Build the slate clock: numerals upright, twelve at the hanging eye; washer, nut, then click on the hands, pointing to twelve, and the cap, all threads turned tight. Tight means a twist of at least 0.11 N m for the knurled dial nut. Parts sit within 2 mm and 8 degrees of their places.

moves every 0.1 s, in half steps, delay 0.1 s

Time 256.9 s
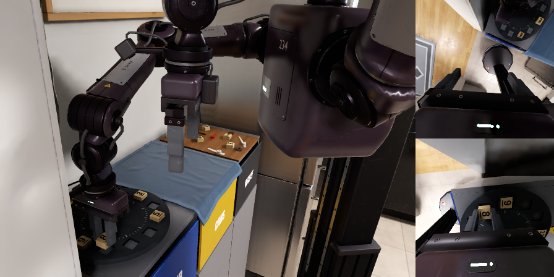C524 R451627386500600500410500543027e473528451 L496559363500600500515500599110e538478302

R501506504500498500500
R501514504
R502518502e504508491
R502516502e504504491
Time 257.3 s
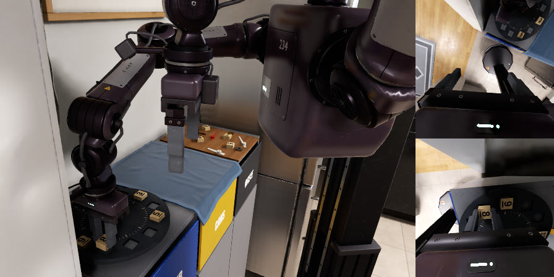C524 R451629387501600500409500542027e473530450 L496559363500600500515500599110e538478302

R502512502
R503510503
hold
hold
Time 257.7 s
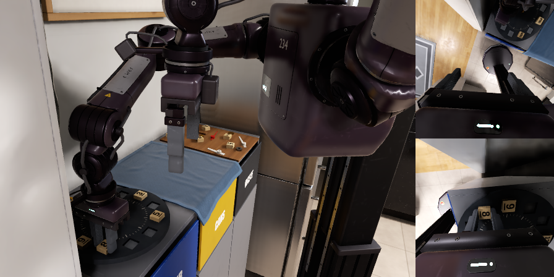C524 R451632386500600500409500542027e474530449 L496559363500600500515500599110e538478302

hold
R503502503500500500510
hold
hold
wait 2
